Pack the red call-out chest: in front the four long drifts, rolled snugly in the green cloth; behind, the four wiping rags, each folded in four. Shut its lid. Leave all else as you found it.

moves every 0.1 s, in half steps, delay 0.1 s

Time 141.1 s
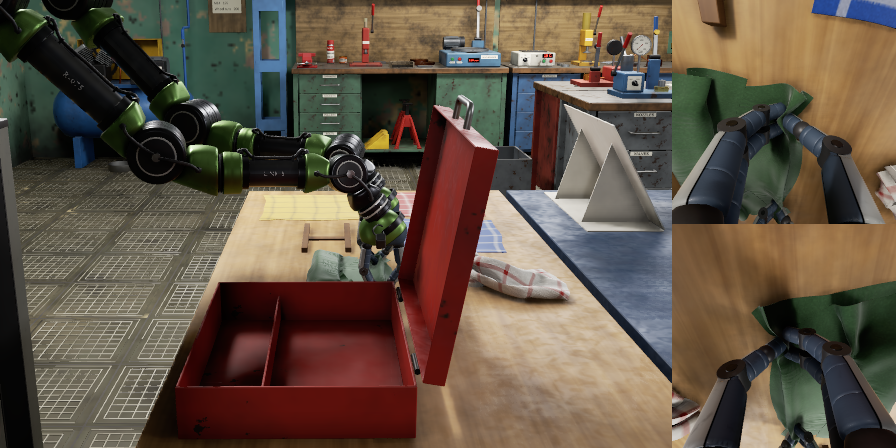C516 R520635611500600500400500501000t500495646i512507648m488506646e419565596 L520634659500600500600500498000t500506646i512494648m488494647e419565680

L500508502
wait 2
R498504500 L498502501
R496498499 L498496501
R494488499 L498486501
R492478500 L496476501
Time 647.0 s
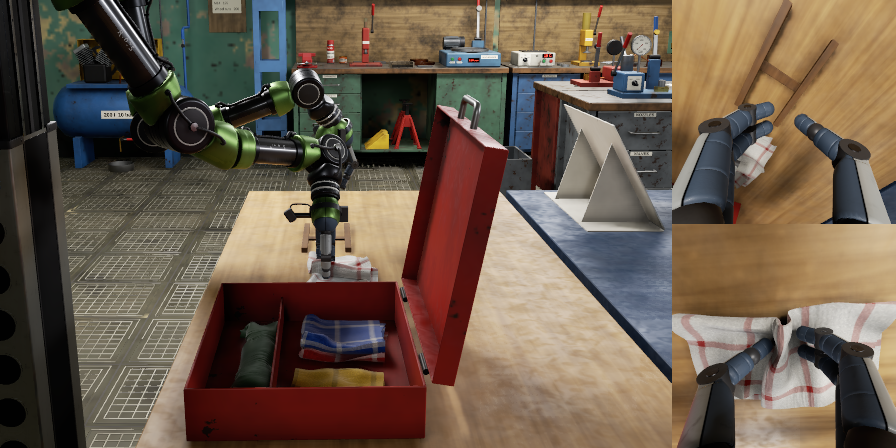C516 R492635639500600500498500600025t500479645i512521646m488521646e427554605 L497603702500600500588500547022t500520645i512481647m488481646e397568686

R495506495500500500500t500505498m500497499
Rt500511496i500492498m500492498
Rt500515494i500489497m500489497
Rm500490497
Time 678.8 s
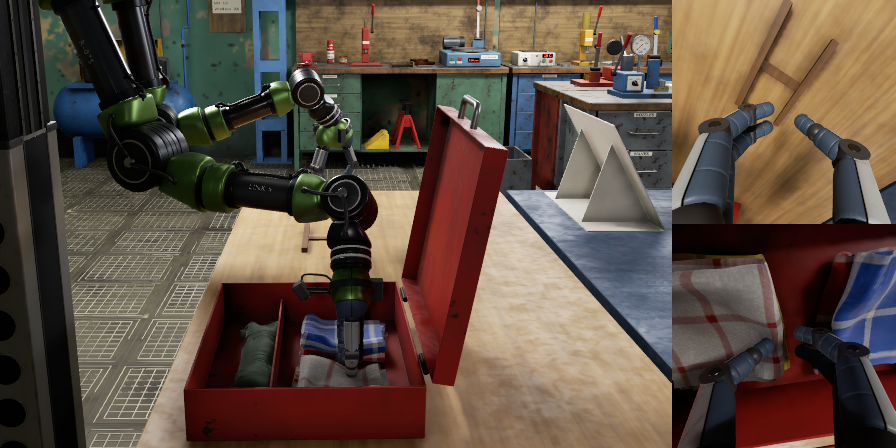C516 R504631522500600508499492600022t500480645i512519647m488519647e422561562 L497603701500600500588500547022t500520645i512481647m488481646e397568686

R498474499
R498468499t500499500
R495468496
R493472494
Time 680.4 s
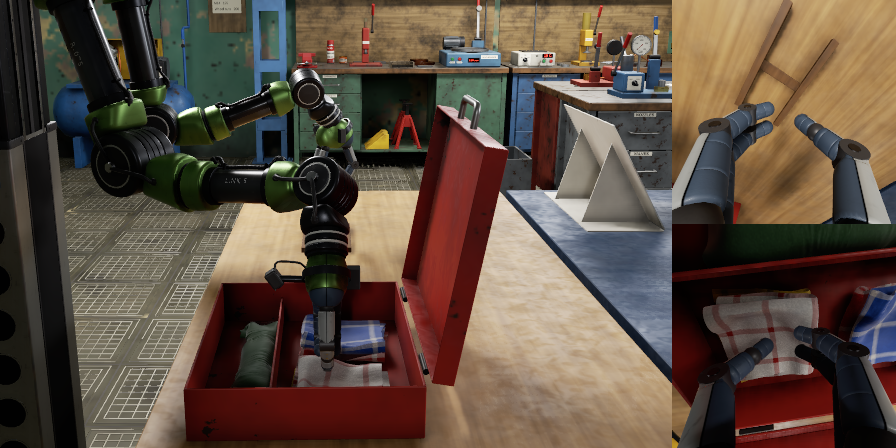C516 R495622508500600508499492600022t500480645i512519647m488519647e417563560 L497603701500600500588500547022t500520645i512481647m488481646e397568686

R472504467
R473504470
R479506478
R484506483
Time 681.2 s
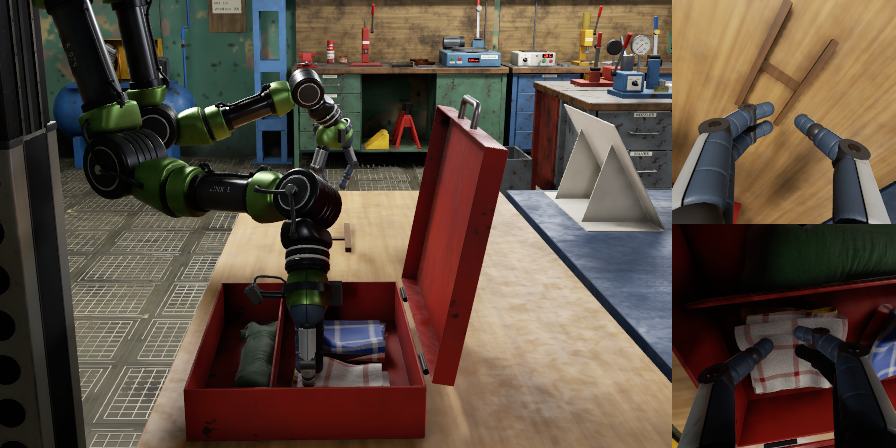C516 R489625501500600509499491600022t500480645i512519647m488519647e414563558 L497603701500600500588500547022t500520645i512481647m488481646e397568686

R496534499
R496528499
R496518501
hold
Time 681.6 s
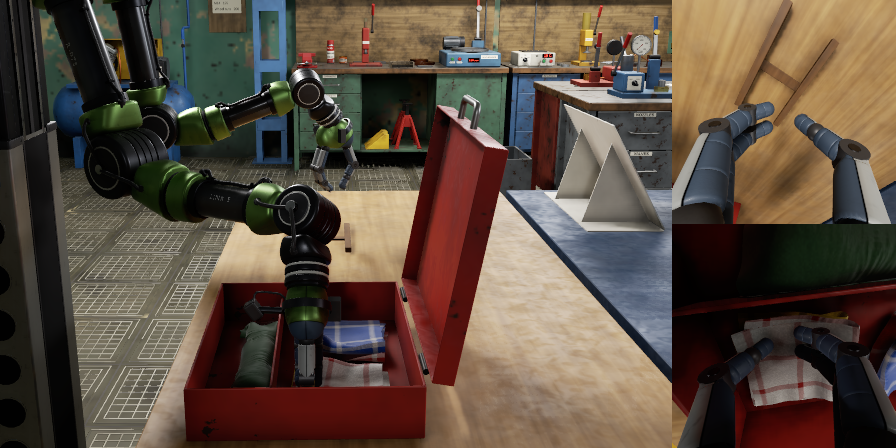C516 R488631500500600509499491600022t500480645i512519647m488519647e415563558 L497603701500600500588500547022t500520645i512481647m488481646e397568686

R498502501
hold
hold
R498488501
R498478501
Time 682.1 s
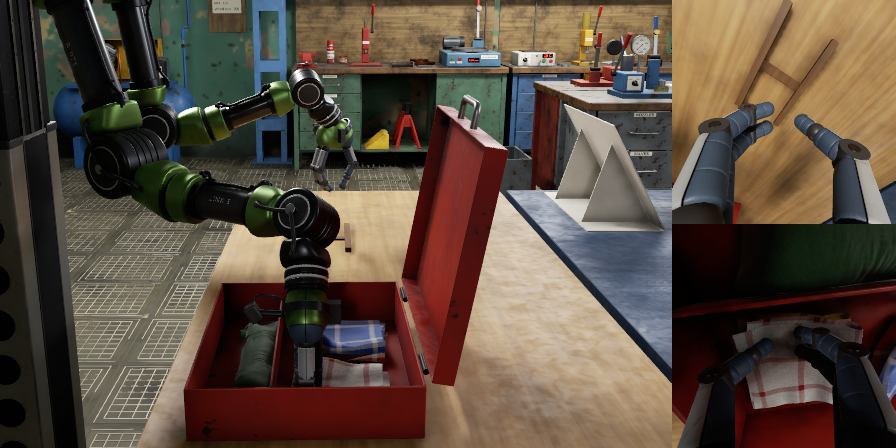C516 R488631500500600508499492600022t500480645i512519647m488519647e415563557 L497603701500600500588500547022t500520645i512481647m488481646e397568686

R498460501
R499448502
R501438504498500499500
R502436509496500499500
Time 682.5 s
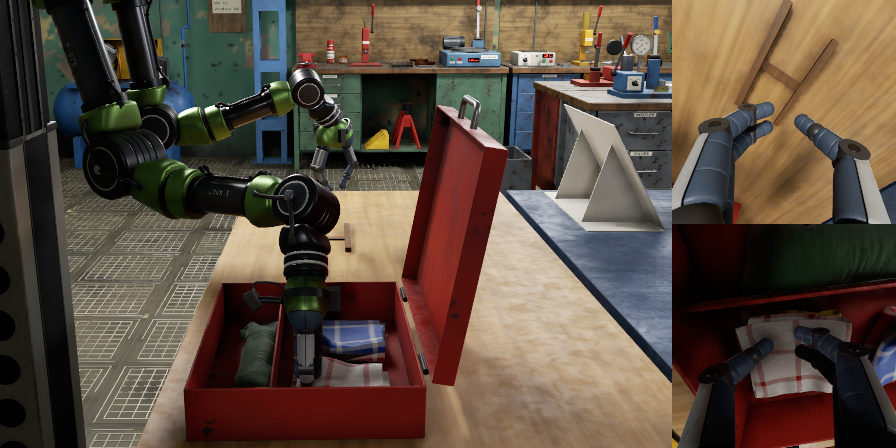C516 R488625500500600508499492600022t500480645i512519647m488519647e414563558 L497603701500600500588500547022t500520645i512481647m488481646e397568686

R505434514494500500500
R507436521494500500500
R510436524494500500500
R510440524494500500500
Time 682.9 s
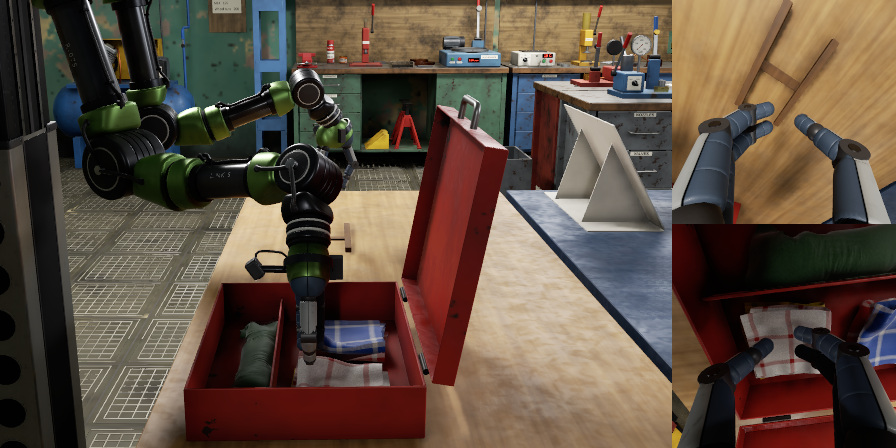C516 R489615502500600505499495600022t500480645i512519647m488519647e414563559 L497603701500600500588500547022t500520645i512481647m488481646e397568686

R514440525494500500500
R516442525
R519444528496500501500
R521446529
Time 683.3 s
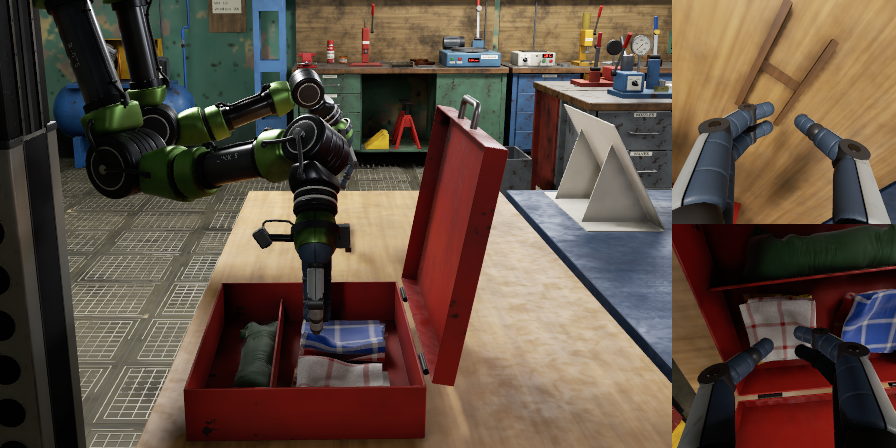C516 R492606506500600502499498600022t500480645i512519647m488519647e415563560 L497603701500600500588500547022t500520645i512481647m488481646e397568686

R520454526496500499500
R517464521
R509478513
R504488507
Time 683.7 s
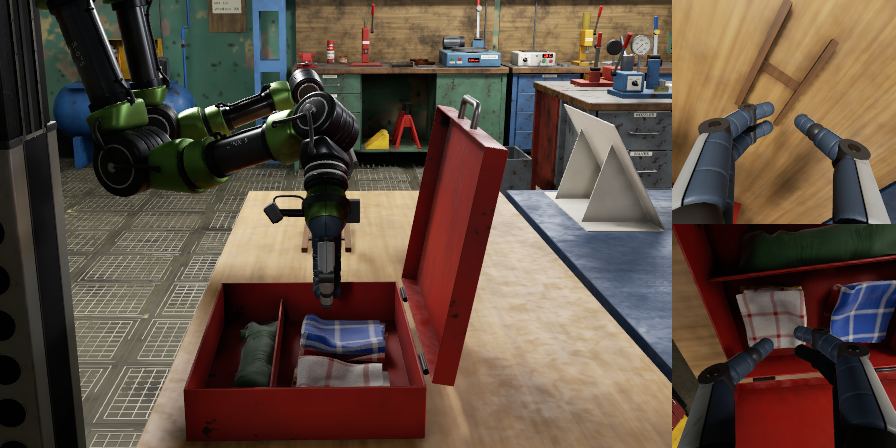C516 R495599510500600500499500600022t500480645i512519647m488519647e417563561 L497603701500600500588500547022t500520645i512481647m488481646e397568686

hold
hold
hold
B498497500
B492491500
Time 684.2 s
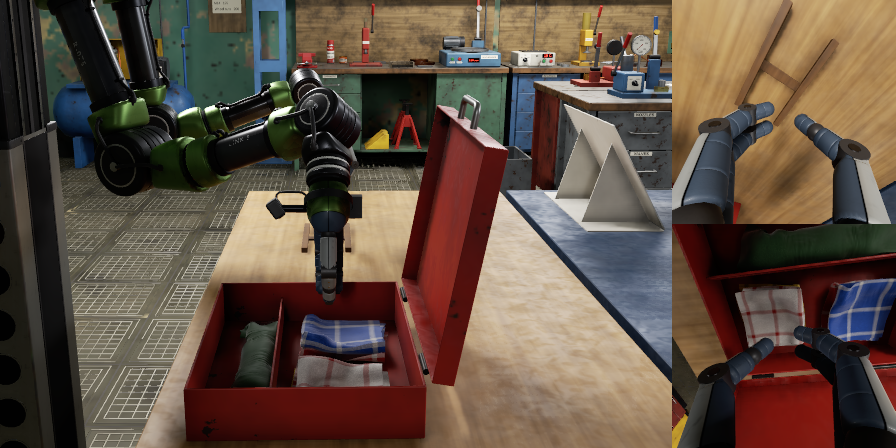C516 R496598510500600500499500600022t500480645i512519647m488519647e418562561 L497603701500600500588500547022t500520645i512481647m488481646e397568686

B483481500
B473471500
B466462501
B460456501
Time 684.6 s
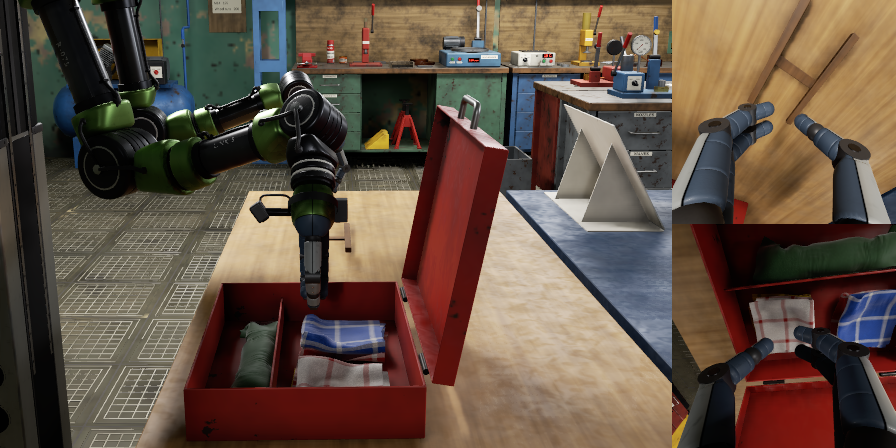C516 R489598503500600499499501600022t500480645i512519647m488519647e412563554 L489604694500600499588501547022t500520645i512481647m488481646e391568679

B457453501
B456452500
B457453501
B460455501
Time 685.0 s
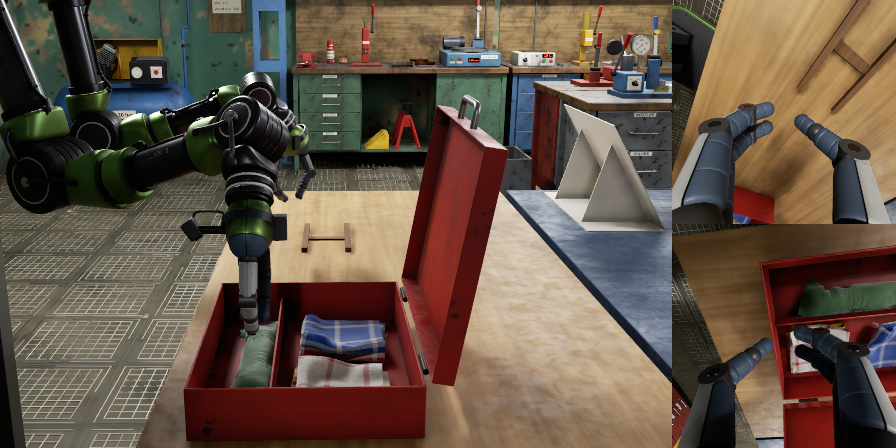C516 R470598482501600500499500600022t500480645i512519647m488519647e394562535 L470603673500600500588500547022t500520645i512481647m488481646e373568660

B464461501
B471468500
B479477500
B488486500
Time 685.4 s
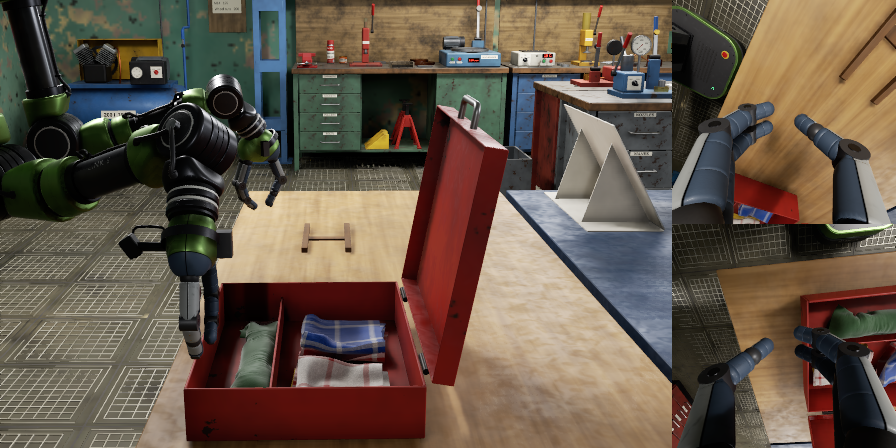C516 R456598466501600500499500600022t500480645i512519647m488519647e380562518 L456603657500600500588500547022t500520645i512481647m488481646e358568643

hold
hold
hold
hold
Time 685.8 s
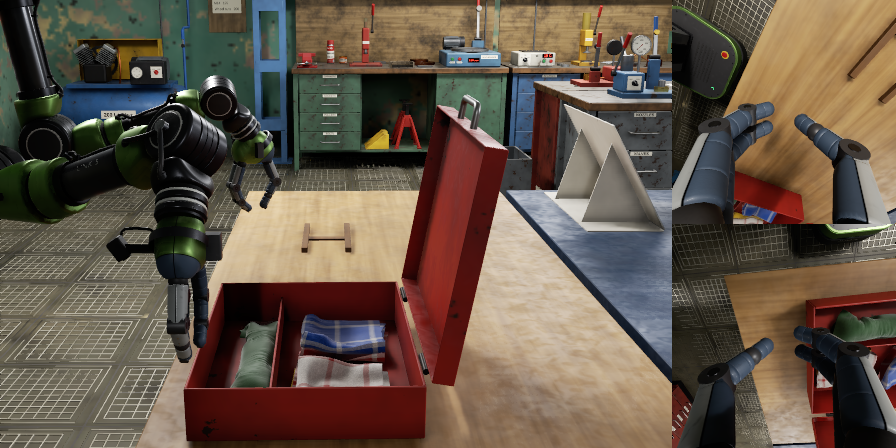C516 R455598465500600500499500600022t500480645i512519647m488519647e377562515 L455604656500600500588500547022t500520645i512481647m488481646e356568639

hold
hold
hold
hold
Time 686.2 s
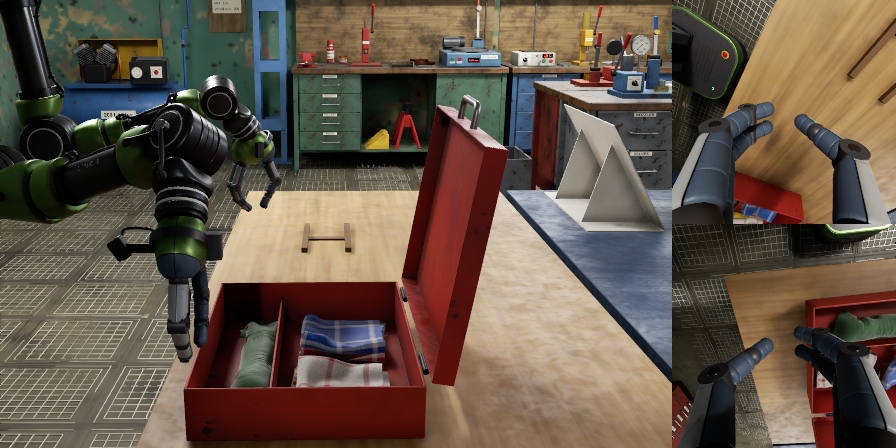C516 R454598465500600500499500600022t500480645i512519647m488519647e377562515 L454603655500600500588500547022t500520645i512481647m488481646e355568640

hold
hold
hold
hold
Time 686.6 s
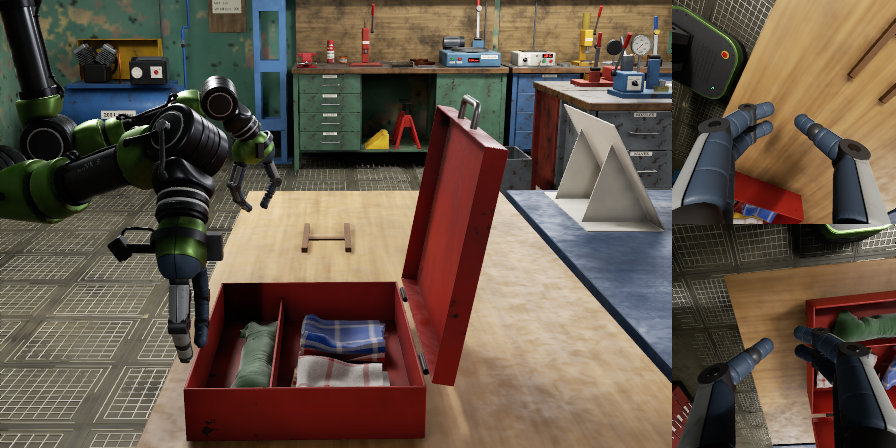C516 R455598465500600500499500600022t500480645i512519647m488519647e377562515 L455604656500600500588500547022t500520645i512481647m488481646e355568639

hold
R502490509502504494500t500501500i500499500
R509480521503510488500
R517464536506518479500
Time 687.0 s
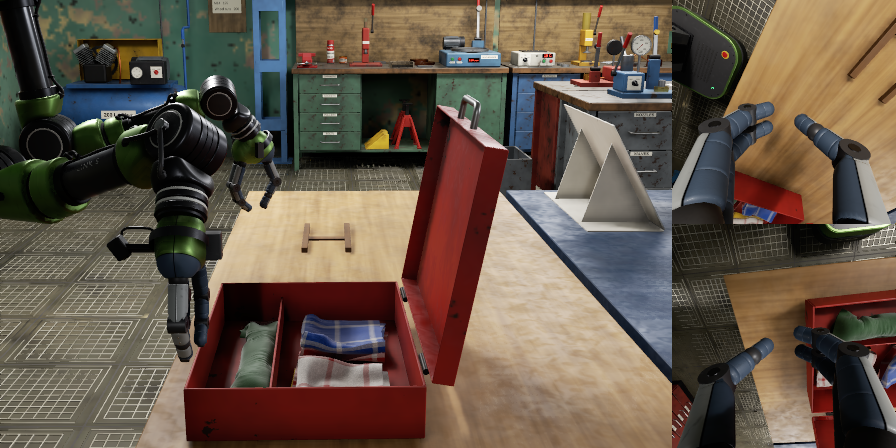C516 R455598465502600500500500600022t500480645i512519647m488519647e377562515 L455603655500600500588500547022t500520645i512481647m488481646e355568639

R524452548506526471500
R526446555507530467500
R530442558508532465500
R531442559510532463500
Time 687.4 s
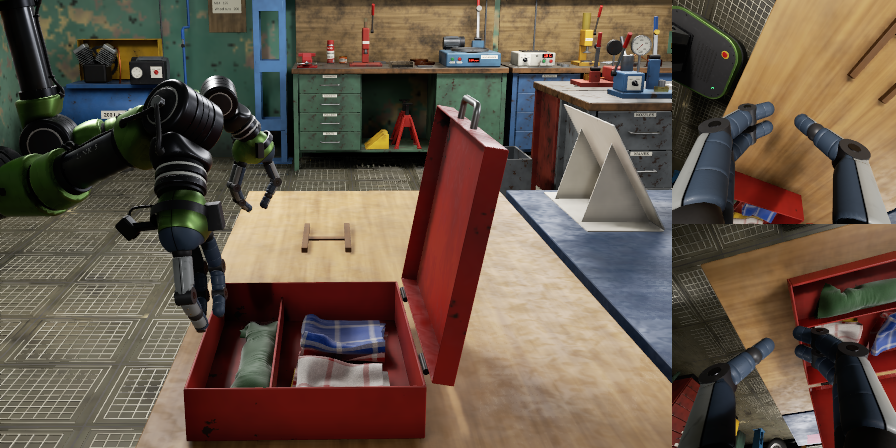C516 R459591473517598502513495599021t500481645i512518647m488519647e375563517 L455603656500600500588500547022t500520645i512481647m488481646e355568639

R533442559510532463500
R536442558510530463500
R536442558510530465500
R536442556512530466500
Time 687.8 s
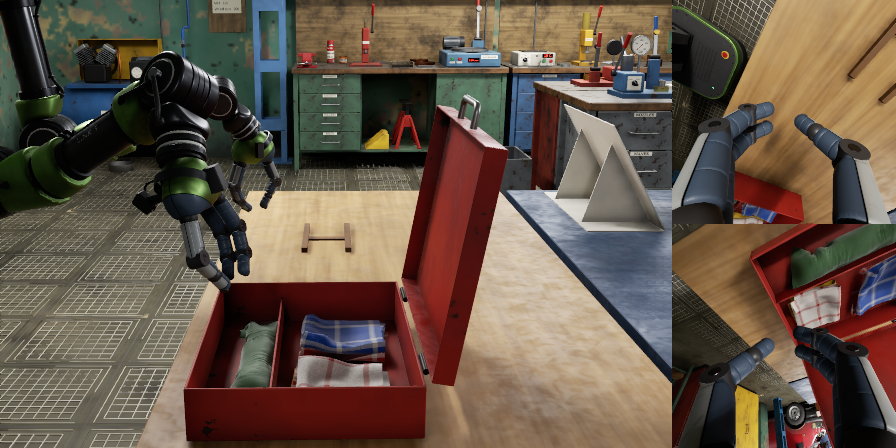C516 R466581482537593502528486595021t500481645i512518647m488519647e375564519 L455603656500600500588500547022t500520645i512481647m488481646e355568639

R538442556516530465500
R541440555520528466500
R543440555524528467500
R543438555528526468500
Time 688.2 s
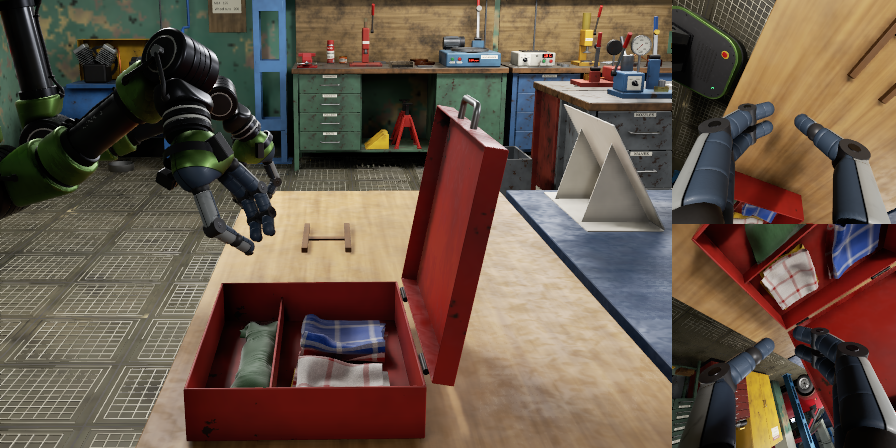C516 R473572491555584502540472587021t500481645i512518647m488519647e376563521 L455603656500600500588500547022t500520645i512481647m488481646e355568639

R545438556528526468500
R545438554528524468500
R547438555527524470500
R550438553528524468500
